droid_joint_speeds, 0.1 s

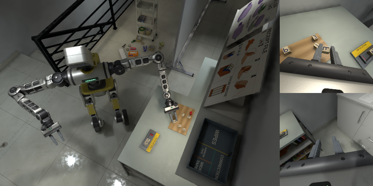R joints 72 87 -73 130 -119 40 34, 468 -271 233, 76 31 -57, 38 -93 0, 36. L joints 23 97 -60 96 -15 -6 -68, 453 555 86, 82 9 -57, 11 -99 0, 25. Torso joints 405. Base. Camera 960 202 1439, -51 9 -85, 23 97 -3

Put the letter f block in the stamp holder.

[0.00, 0.00, 0.00, 0.00, 0.00, 0.00, 0.00, 0.68, 0.14, 0.00, -0.05, 0.30, -0.31, 0.36, -0.06, 1.00, 0.000, 0.000, 0.000, 0.00]
